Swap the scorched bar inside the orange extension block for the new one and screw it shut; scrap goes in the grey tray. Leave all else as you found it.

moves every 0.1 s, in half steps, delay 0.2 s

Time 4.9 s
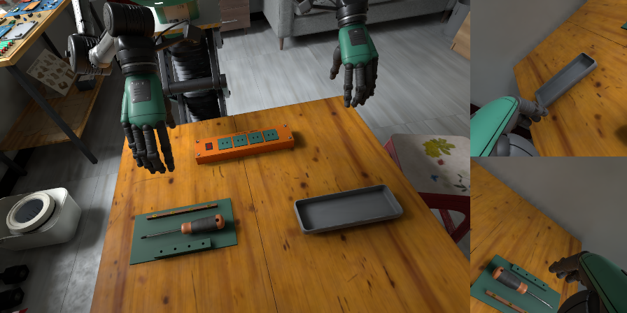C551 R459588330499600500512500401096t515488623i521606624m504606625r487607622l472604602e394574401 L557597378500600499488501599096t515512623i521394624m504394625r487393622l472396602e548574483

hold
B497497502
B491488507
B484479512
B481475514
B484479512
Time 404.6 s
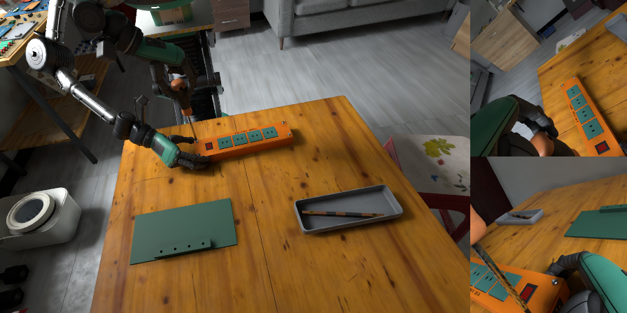C551 R460635367574556537543502410068t515507625i524591625m506590625r490543556l478542551e350581419 L458585369501600504405502470024t516473624i523435625m506433626r490457556l479462554e497511405

L499500502
L499502502
L497504501
L500506500
L500508500
L500510500e496498500
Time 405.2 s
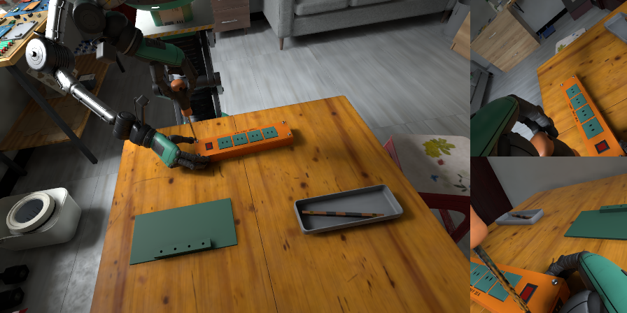C551 R460635367574556537543502410068t515507625i524591625m506590625r490543556l478542551e350581419 L457586369501600504405502470024t516473624i523435625m506433626r490457556l479462554e496511405

hold
L500504500
hold
hold
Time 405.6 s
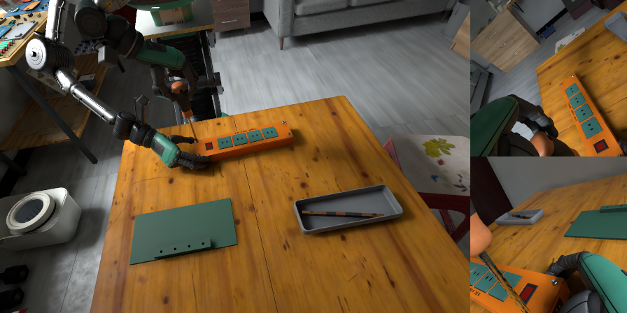C551 R460635367574556537543502410068t515507625i524592625m506590625r490543556l478542551e350581419 L457587369501600504405502470024t516473624i523435625m506433626r490457556l479462554e496511405

hold
L499504502500508500500
L499504502500520500500
L499504502500536500500
L499504502502548501500
L497504501502566501500
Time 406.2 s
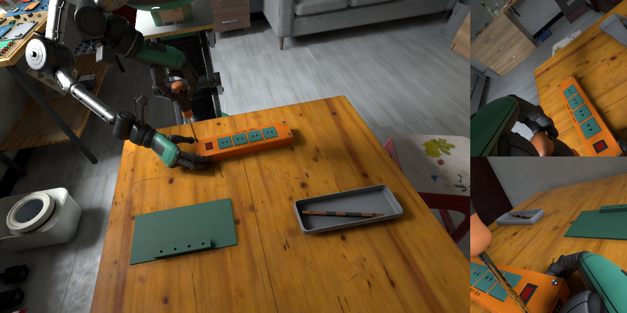C551 R460635367574556537543502410068t515507625i524592625m506590625r490543556l478542551e350581419 L457587369502600504402503478024t516473624i523435625m506433626r490457556l479462554e496510406

L497504501500580500500e523470512
L497504503499594502500
L498504506499606502500
L500504506500612500500e579486523
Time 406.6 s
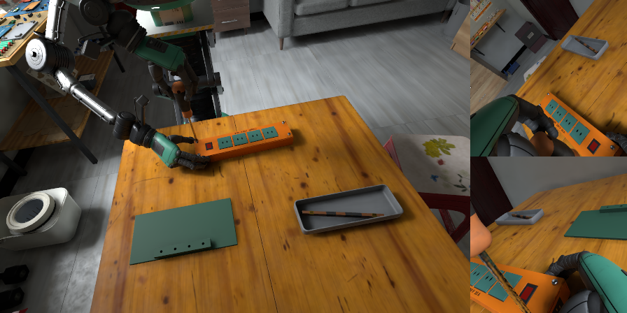C551 R460635367574556537543502410068t515507625i524592625m506590625r490543556l478542551e350581419 L457587369504600503403503526024t516473624i523435625m506433626r490457556l479462554e501504408

L500504506500612500500
L500504504502612501500
L500504506501612503500e587488546
L501504507499612502500
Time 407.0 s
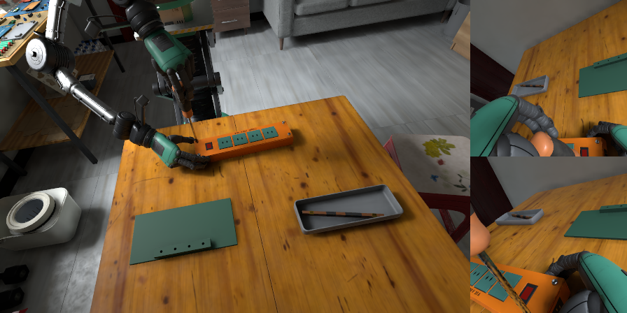C551 R460635367574556537543502410068t515507625i524592625m506590625r490543556l478542551e350581419 L456587370505600500457502590024t516473624i523435625m506433626r490457556l479462554e518501414

L501504507499612502500e587498557
L504504506499610502500
L504504506501606503500e547492545
L503504503501588503500
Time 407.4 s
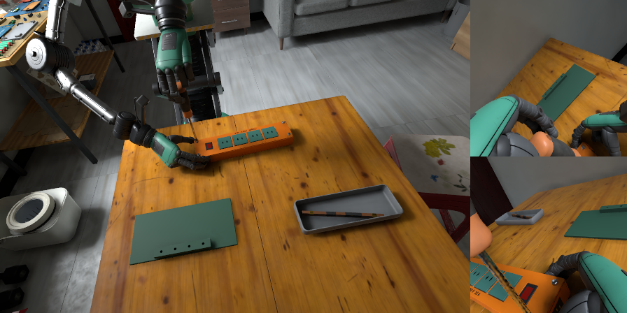C551 R460635367574556537543502410068t515507625i524592625m506590625r490543556l478542551e350581419 L456587371503600497533502595024t516473624i523435625m506433626r490457556l479462554e534500424

L504504501499568502500
L503504499499554502500e503490508
L503502499499550502500e521532502
L502504501501554503500e543578500
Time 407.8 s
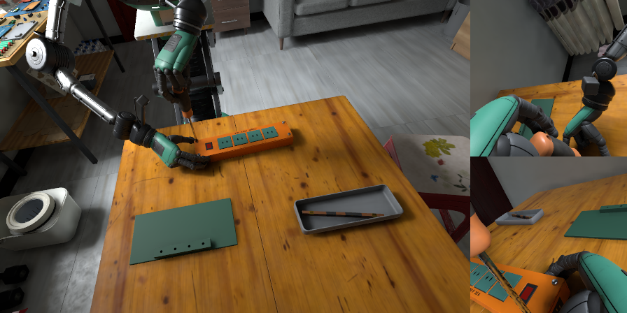C551 R460635367574556537543502410068t515507625i524592625m506590625r490543556l478542551e350581419 L457587371502600496572502569024t516473624i523435625m506433626r490457556l479462554e536496429

L504504501501560503500e549614501
L504504501502566501500e535618495
L504504500500574500500e515610489
L504504500499590502500
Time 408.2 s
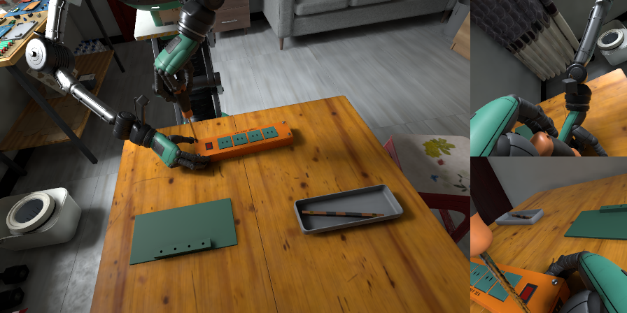C551 R460635367574556537543502410068t515507625i524591625m506590625r490543556l478542551e350581419 L457587371499600496593502537024t516473624i523435625m506433626r490457556l479462554e544515428

L504504500501602503500
L503504499501610503500
L501504498502612501500e420524436
L501502496502614501500
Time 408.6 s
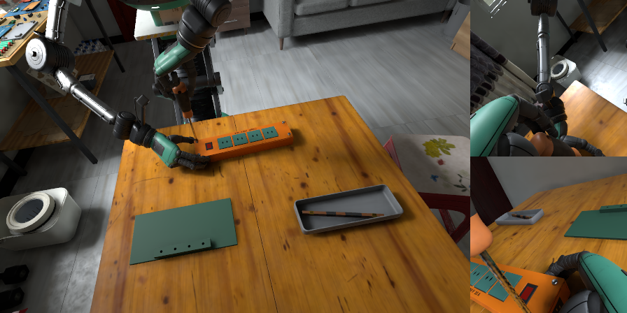C551 R460635367574556537543502410068t515507625i524591625m506590625r490543556l478542551e350581419 L458587371496600497594502465024t516473624i523435625m506433626r490457556l479462554e538529421

L501502496500610500500e403504441
L499504497500598500500e410492455
L501502498501582498500
L501502498501562498500
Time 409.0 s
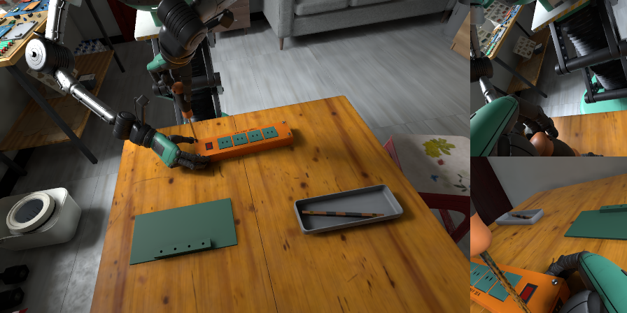C551 R460635367574556537543502410068t515507625i524591625m506590625r490543556l478542551e350581419 L458587370495600500552503415024t516473624i523435625m506433626r490457556l479462554e520529409

L501500498500544500500
L500492500e481490493
L500486500501502498500
L499486502499484497500
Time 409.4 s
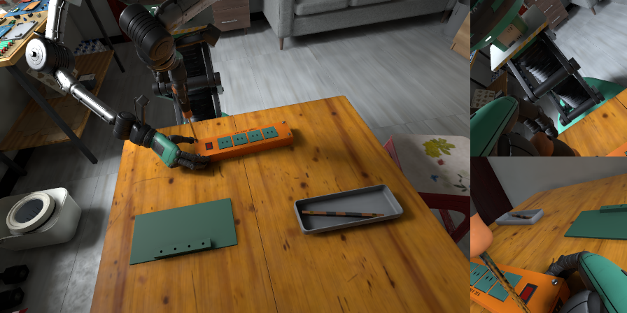C551 R460635367574556537543502410068t515507625i524591625m506590625r490543556l478542551e350581419 L458587370495600502515503401024t516473624i523435625m506433626r490457556l479462554e512529406

L499494502498468499500
L501498503500446500500
L501500503500424500500
L500500504500402500500
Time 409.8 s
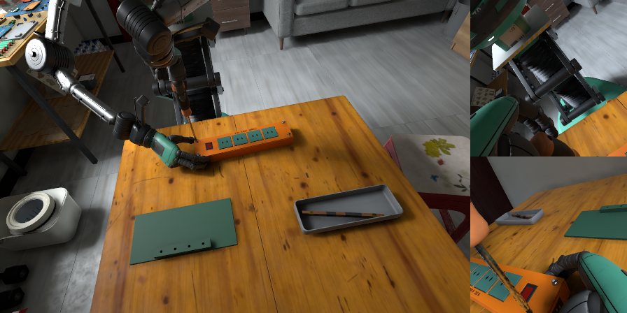C551 R460635367574556537543502410068t515507625i524591625m506590625r490543556l478542551e350581419 L458585370496600501529502404024t516473624i523435625m506433626r490457556l479462554e517528408

L500498504500388500500e598498557
L500498504500384500500
L499498504499384502500e583476566
L496498505499390502500
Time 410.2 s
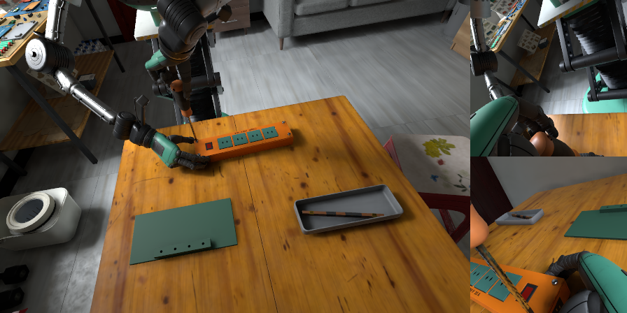C551 R460635367574556537543502410068t515507625i524591625m506590625r490543556l478542551e350581419 L458585371498600498589501454024t516473624i523435625m506433626r490457556l479462554e535528418

L497496503497396501500
L497498503498408499500e530452538
L495498502499420502500
L496498500499428502500
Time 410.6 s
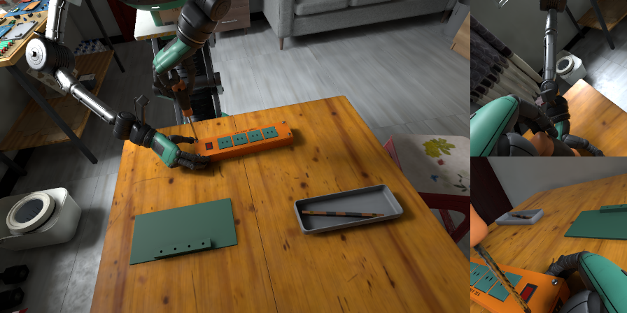C551 R460635367574556537543502410068t515507625i524591625m506590625r490543556l478542551e350581419 L458585371499600496598502518024t516473624i523435625m506433626r490457556l479462554e545520429

L497500501500428500500
L497498501501426498500
L497498501499424497500
L496498499498416499500
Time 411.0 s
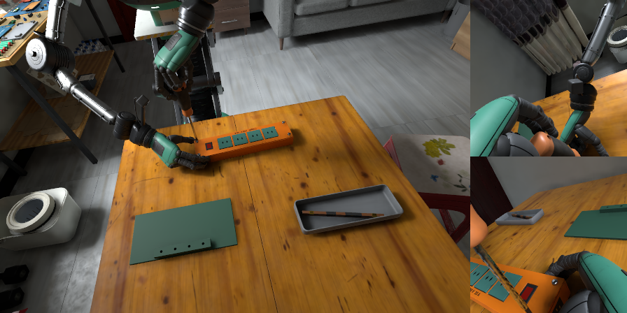C551 R460635367574556537543502410068t515507625i524591625m506590625r490543556l478542551e350581419 L457585371501600496577502564024t516473624i523435625m506433626r490457556l479462554e545512430

L497498497498402499500
L495498496499392497500
L496498494499386497500e414498431
L498500495499382497500
